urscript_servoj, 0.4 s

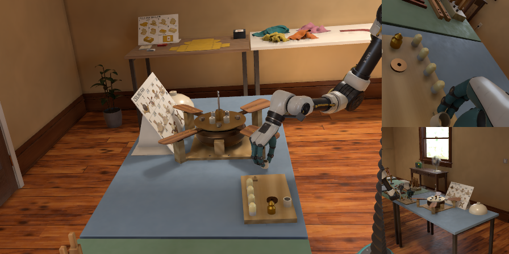R joints 9 21 96 17 -67 7, 496 -359 845, 1 0 -100, 100 -8 1, 18, tips 15 31 124, 23 64 125, 6 63 125, -10 41 57, -21 41 52. Torso joints 400. Base. Camera 1436 524 1524, -54 -75 -38, -79 61 -9
servoj([0.1574, 0.3719, 1.6728, 0.3005, -1.1645, 0.1213])
rq_move(208)
set_thumb([0.015, 0.031, 0.124])
set_index([0.023, 0.064, 0.125])
set_middle([0.006, 0.063, 0.125])
set_ring([-0.010, 0.041, 0.057])
set_little([-0.021, 0.041, 0.052])
set_torso([0.400])
set_base([0.000, 0.000, 0.0000])

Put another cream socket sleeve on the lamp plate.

servoj([0.1514, 0.3951, 1.6762, 0.3187, -1.1621, 0.1296])
rq_move(246)
set_thumb([0.016, 0.040, 0.121])
set_index([0.022, 0.058, 0.123])
set_middle([0.006, 0.059, 0.123])
set_ring([-0.011, 0.042, 0.056])
set_little([-0.022, 0.042, 0.051])
set_base([0.000, 0.000, -0.0002])
